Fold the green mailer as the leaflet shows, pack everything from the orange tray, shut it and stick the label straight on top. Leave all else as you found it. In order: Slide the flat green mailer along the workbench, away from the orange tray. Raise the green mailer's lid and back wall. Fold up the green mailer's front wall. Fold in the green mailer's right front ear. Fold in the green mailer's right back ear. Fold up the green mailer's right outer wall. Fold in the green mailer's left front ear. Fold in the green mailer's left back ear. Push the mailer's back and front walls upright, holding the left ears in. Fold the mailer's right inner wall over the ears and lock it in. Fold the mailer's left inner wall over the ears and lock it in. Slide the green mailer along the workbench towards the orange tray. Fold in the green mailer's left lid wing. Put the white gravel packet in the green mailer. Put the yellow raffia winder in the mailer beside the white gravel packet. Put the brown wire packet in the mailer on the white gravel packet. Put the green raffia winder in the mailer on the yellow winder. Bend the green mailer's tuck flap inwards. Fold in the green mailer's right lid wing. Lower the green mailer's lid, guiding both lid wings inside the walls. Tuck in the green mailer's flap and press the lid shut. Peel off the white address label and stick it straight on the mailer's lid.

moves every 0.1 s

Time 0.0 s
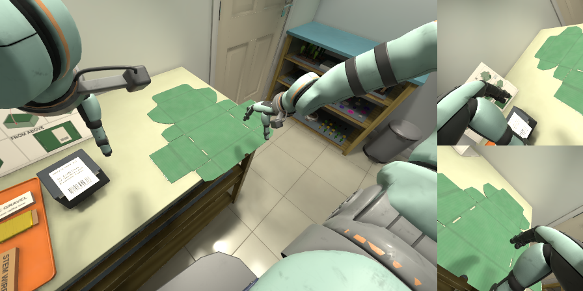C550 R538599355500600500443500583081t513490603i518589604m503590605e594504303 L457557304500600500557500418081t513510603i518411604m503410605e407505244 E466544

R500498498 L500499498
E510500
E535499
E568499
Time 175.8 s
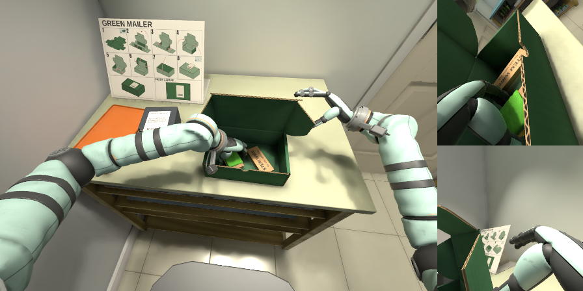C552 R556586346407537504485452586081t510490603i518588605m503589605e604604256 L510624334496599510409501459064t511499604i517420605m504424605e419585301 E507543

R471502501485506505500t505499500 Lt502494500i501504500m500501500
R470501510485505505500t505499500 Lt502495500i501504501
R471502519484505505500 Lm500500501
R479501518488504503500t505500500 Lt502496501i501503501
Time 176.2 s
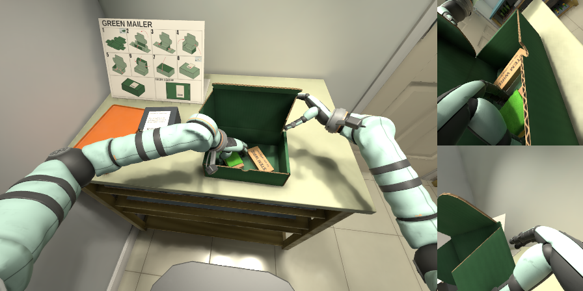C552 R543587350405531503495473596081t512489603i518588605m503589605e605602259 L510624334496599510409501459065t511499604i517420605m504424605e419585301 E507543

R496499505498501500500t505501500
R510496494506499498500t503502500 Lt501497501
R515495489509498497500t502503500 Lm500499500
R516496491509497497500
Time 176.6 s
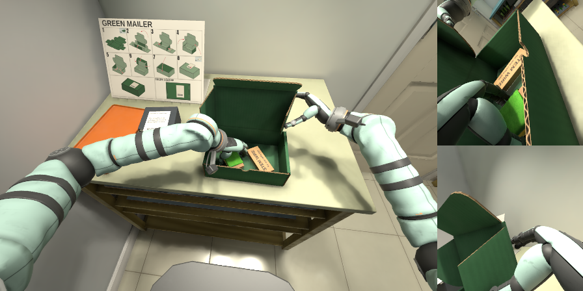C552 R546586348405532504494469595081t515490602i518588605m503589605e606602258 L510624334496599510409500459065t511499604i517420605m504424605e419585301 E507543

R516495497510496497500t500503500 Lt501496500m499500500
R518495501510496497500t501503500 Lt502495500i501504501
R518495503510496497500t497504501
R515496503508497498500t497500501 Lt502496501i501504501
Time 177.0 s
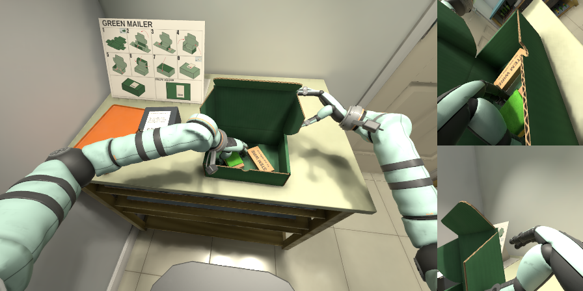C552 R554585348407536504486455588081t516493602i518588605m503589605e605602258 L510624334496599510409501459065t511499604i517419605m503424605e419585301 E507543

R508498501504498499500t497497501 Lt501497501i501503501
Rt496497500
Rt500498500
Lt501496500i501504500m501500500
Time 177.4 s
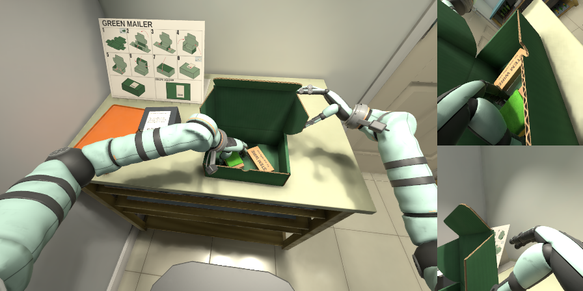C552 R556584348407537504484452586081t511490603i518588605m503589605e605602258 L510624334496599510409501459064t511499604i517420605m503424605e419585301 E507543

R499498500502500499500 L497506500t502494500i501505500m501501500
R498496499506498498500 L497495500
R496494498509497497500 L498486500t501495501i500505501m500501500
R496492496510497496500 L499481499t500502500m500499500
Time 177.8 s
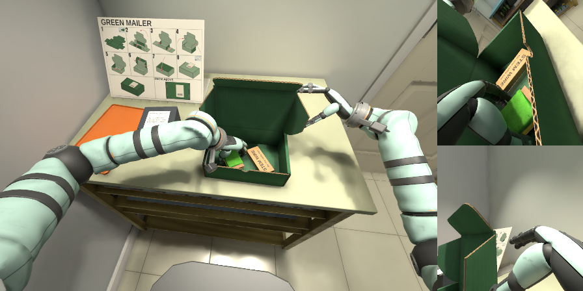C552 R556583347408539504481446582081t513490603i518588605m503589605e604602258 L509622333496599509409500459057t513494604i518424605m504425605e419582301 E507543

R496491494510497496500 L499475496t500506500i500498500m500496500
R496492495510496497500 L498458490t500512500i500492500m500491500
R496493496510496497500 L492448487t500514499i500490500m500487500
R496493496510497496500 L477453487499501499500
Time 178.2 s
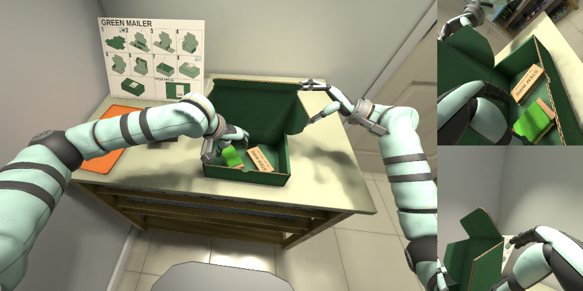C552 R555581346410542506475436573081t513490603i518588605m503589605e602602260 L509608331496599510409500459071t513502605i518419606m504419605e416573304 E507543

R496492496510497496500 L460465489499504495500i500494499e459485485
R495492496510496497500 L445482494499510488500t500502499e440503463
R495493496510496497500 L436494499499516482500e434510447
R496493496509497496500 L434498503499518479500e445510444
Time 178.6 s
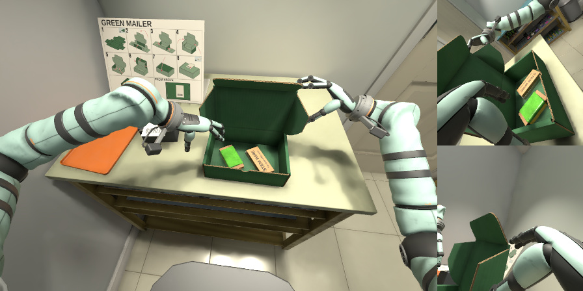C552 R553578344412546508467426559081t513490603i518588605m503589605e601602261 L487596327514599508405515473081t513510603i518412605m504411605e393571290 E507543

R497493496509497496500 L446495514500517479500e470514460
R498493497510497497500 L472488536500517479500e506521496
R498494497510496497500 L494485549500516481500
R499495498510496497500 L505487544500512484500
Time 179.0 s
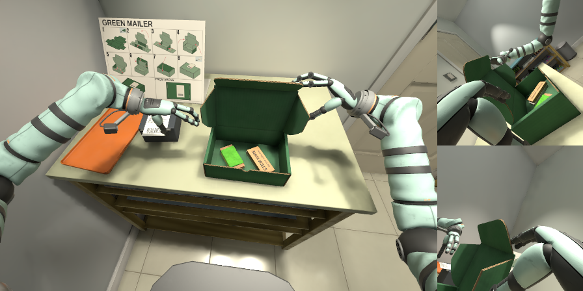C552 R552575343414550511460421545081t513490603i518588605m503589605e600601264 L474591340545589500411545498081t512510603i518412605m504411605e392578285 E507543

R499494497508497498500 L506491530500508489500
R498495496504499499500 L503495513501504495500
hold
hold
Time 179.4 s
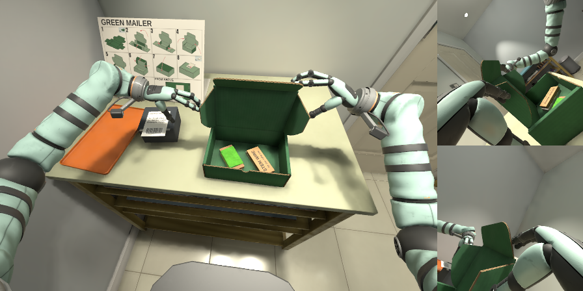C552 R551574342415551513457418538081t513490603i518588605m503589605e600601264 L475589348553584497416553505081t512510603i518412605m504411605e399580290 E507543

hold
hold
hold
R501499499 L500499500
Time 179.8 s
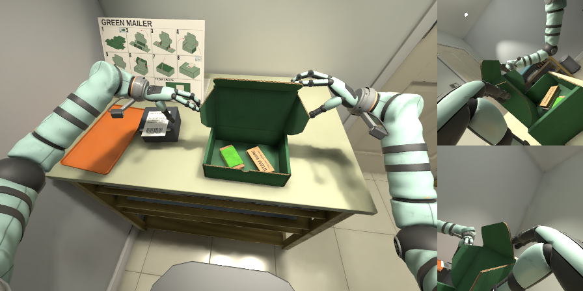C552 R551574343415551513457418539081t513490603i518588605m503589605e599601264 L475589348553585497416553504081t512510603i518412605m504411605e399580291 E507543

R502498498 L500499500
hold
L500499499
hold
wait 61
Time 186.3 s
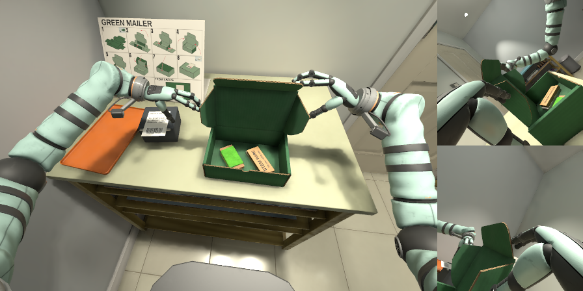C552 R552574343415551513457418539081t513490603i518588605m503589605e600601264 L475590349553585497416553504081t512510603i518412605m504411605e399580291 E507543

R492499496501499500500 L508498490
R483500492502499500500 L517497482
R480501489505498499500 L519498481
R481503488508496499500 L517501484
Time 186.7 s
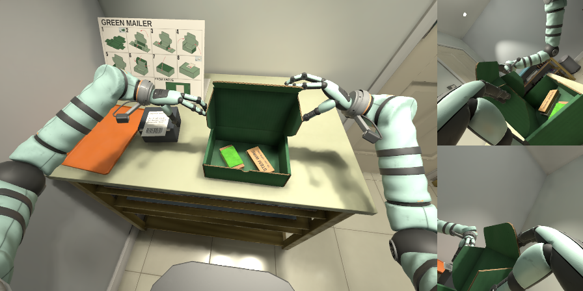C552 R546574340415551513456417535081t513489603i518588605m503589605e597603263 L481589343553585497415553504081t512510603i517413605m504411605e398581289 E507543

R487505488510496500500i500502499 L510503488500500500500
R493505489510497500500 L503504491
R496505489509497499500t499501500 L500504492m500499500
R497506489509496498500i500502499 L500504492
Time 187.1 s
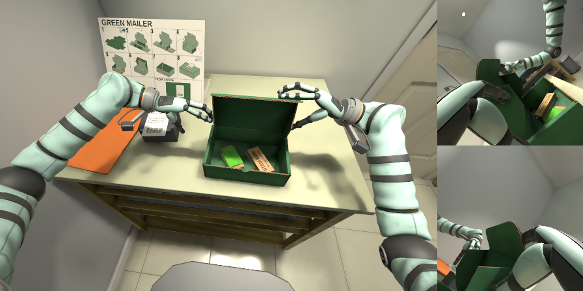C552 R542577335415549516454414520081t514489603i518588605m503589605e594607261 L483591339553585497415553504081t512510603i517412605m504411605e398583288 E507543

R497508486512495498500 L499507490m500498500
R497510483514495498500i500503499 L499510488
R497512482515495497500t499500500 L498511487
R497513482515494497500 L498512488
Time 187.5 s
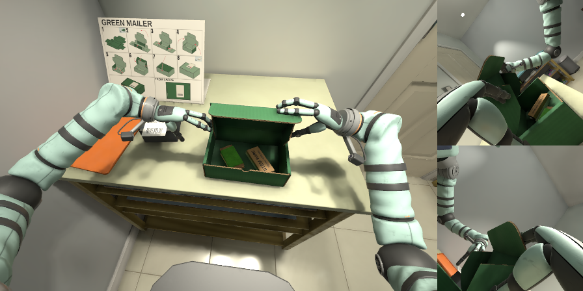C552 R541581329415549520450413499081t513490603i517590604m503589605e592610257 L483596334553585497415553504081t512510603i517412605m504410605e396586284 E507543

R497513483514494497500 L499512489
R497514484514495496500t499501500 L499513490m499499500
R498515486515495496500i501499500 L499514491
R498516487515494496500t500501500 L500514492
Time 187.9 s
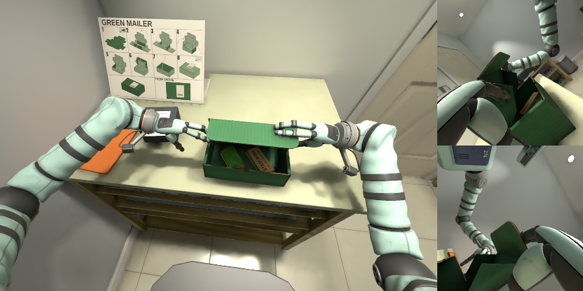C552 R540588322416548525447419476081t512490603i517591603m503589605e591613254 L482602330553585497416553504081t512510603i517412605m503410605e394590279 E507543

R498517488514495495500i501498501 L500515493m500499500
R498516490513496495500t501501500 L499514495
R499510494508497497500t501502500i501497502 L500508497
Ri501496502
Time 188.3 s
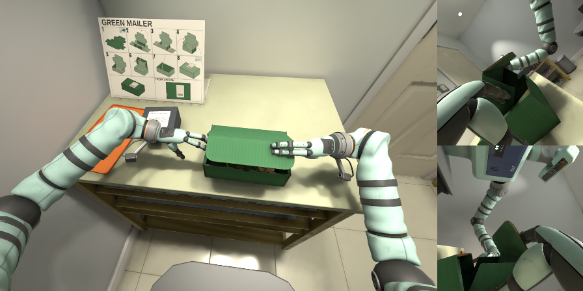C552 R540595319417548528444428459081t512490603i517592603m503589605e590615251 L482608328553585497416553504081t512510603i517412605m503410605e395593277 E507543

R500499499t501503500
Rt501504501i501496502
hold
Ri501496501
